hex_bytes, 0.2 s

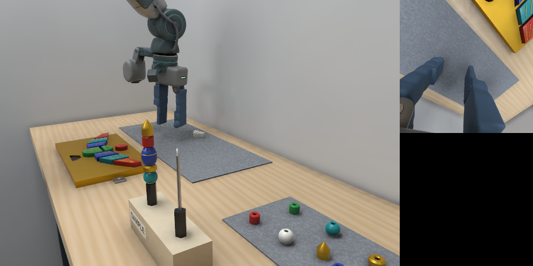R -104 218 886, -9 99 6, -81 -11 57, 47. Base. Camera 269, -1 28 96, 100 2 0

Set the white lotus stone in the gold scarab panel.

6636637ED8237E59997A3800800800
